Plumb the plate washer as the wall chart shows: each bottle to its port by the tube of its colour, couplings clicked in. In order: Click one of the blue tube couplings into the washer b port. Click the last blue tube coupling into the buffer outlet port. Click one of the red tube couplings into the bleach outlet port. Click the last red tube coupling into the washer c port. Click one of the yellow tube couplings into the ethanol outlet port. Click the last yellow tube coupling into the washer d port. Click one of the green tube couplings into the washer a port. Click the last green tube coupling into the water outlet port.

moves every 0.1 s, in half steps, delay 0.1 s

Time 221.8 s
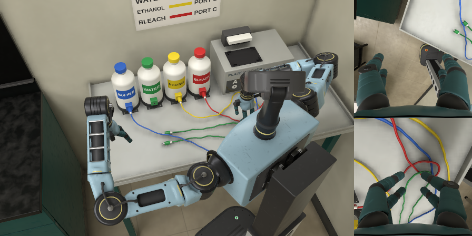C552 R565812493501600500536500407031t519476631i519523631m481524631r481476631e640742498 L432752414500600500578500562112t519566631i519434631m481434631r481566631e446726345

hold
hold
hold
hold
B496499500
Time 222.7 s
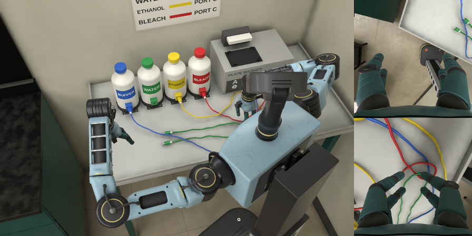C552 R571813487501600499536499407031t519476631i519523631m481524631r481476631e649742490 L438753409501600499578500562112t519566631i519434631m481434631r481566631e455726336

B454492500
B465494500
B481497500
hold
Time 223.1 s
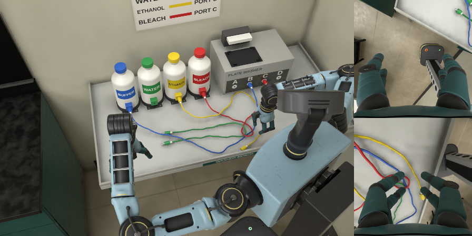C552 R585812474500600500536500407031t519476631i519523631m481524631r481476631e658743481 L453752396499600500578500562112t519566631i519434631m481434631r481566631e465726328

hold
hold
R504498496
hold
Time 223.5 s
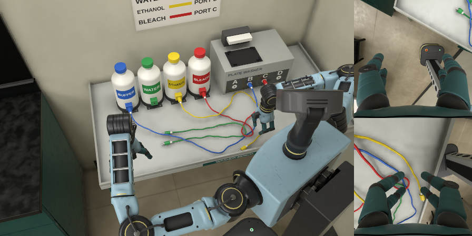C552 R584812475501600500536499407031t519476631i519523631m481524631r481476631e659743480 L451753397500600500578500562112t519566631i519434631m481434631r481566631e465726327

hold
hold
hold
hold
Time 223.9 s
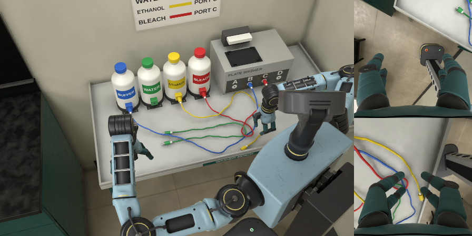C552 R585812474500600500536500407031t519476631i519523631m481524631r481476631e660743480 L452752396500600500578500562112t519566631i519434631m481434631r481566631e466726327

hold
hold
R496502493501494501500t500506499i500496500m500495500r500504500
R487508487501486501500
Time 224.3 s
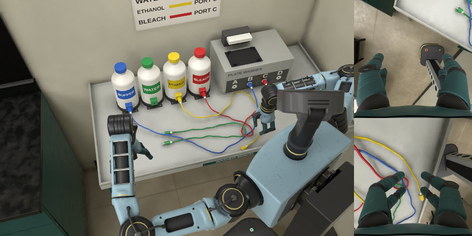C552 R585812475501600500536500407031t519476631i519523631m481524631r481476631e660743480 L452752396500600500578500562112t519566631i519434631m481434631r481566631e466726327

R476520479501474501500t500505500m500495500r500504500
R467532473500464500500t500501500i500499500m500499500r500501500
R464546471500460500500t500506498i500491497m500490497r500510497
R467554473500464500500t500501500i500498500m500499500r500502500
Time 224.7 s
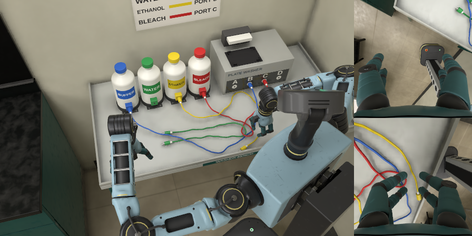C552 R582815472500600500547500412022t519481631i519520631m481519631r481480631e656745482 L452752396500600500578500562112t519566631i519434631m481434631r481566631e466726327

R479556479501474501500t500505499i500493498m500492498r500508498
R487554487500484503500t500498501i500502501m500503501r500498501
R496544493i500502501r500498501
R500532497
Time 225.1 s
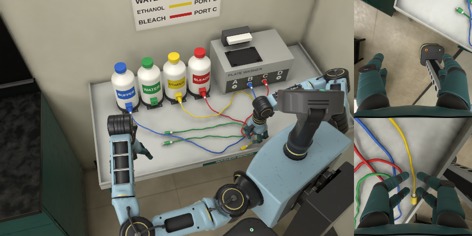C552 R577824469500600500562500421014t519485630i519515629m481514630r481486630e650751483 L452753396500600500578500562112t519566631i519434631m481434631r481566631e466726327

R501518499500500500500i500502501
hold
Rt499499500
hold
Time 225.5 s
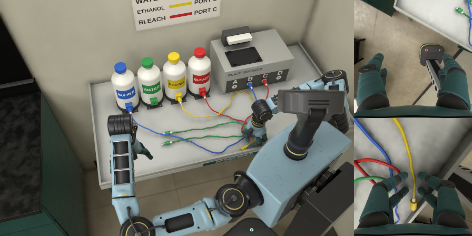C552 R577828468500600500562500422018t519483631i519517631m481518631r481483631e649752483 L452752396500600500578500562112t519566631i519434631m481434631r481566631e466726327

hold
R503502500t500504500i500496500m500496500r500504500
R503504500
hold
Rt500504500i500496500m500496500r500504500
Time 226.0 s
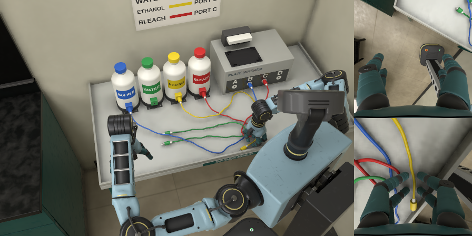C552 R577828468500600500562500422013t518486631i519515631m481515631r481485631e649752483 L452752396500600500578500562112t519566631i519434631m481434631r481566631e466726327

Rt500504500i500496500m500496500r500504500
Rr500504500
Rt500504500i500496500m500496500r500504500
Rt500504500i500496500m500496500r500504500
